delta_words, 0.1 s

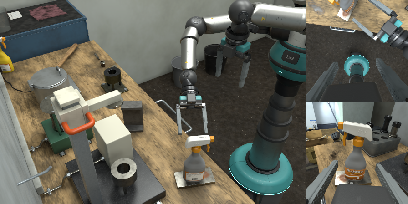R 121 739 725, 0 35 -94, -100 -1 -1, 80. L 240 559 793, 0 100 0, -70 0 72, 80. Camera 902, -2 64 77, 100 3 0

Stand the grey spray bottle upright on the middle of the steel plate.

done
